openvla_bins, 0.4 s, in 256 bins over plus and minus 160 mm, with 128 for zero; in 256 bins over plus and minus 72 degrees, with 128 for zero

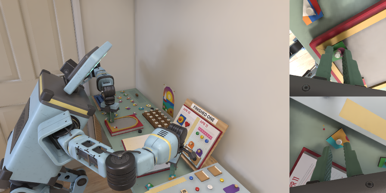R 134 344 958, -1 90 43, -43 38 -82, 21. L -228 153 1377, -1 91 43, 95 13 -27, 18. Base. Camera 769, 1 -91 -42

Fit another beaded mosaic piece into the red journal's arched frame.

128 128 128 128 128 128 49 128 123 126 128 128 128 41 128 128 128
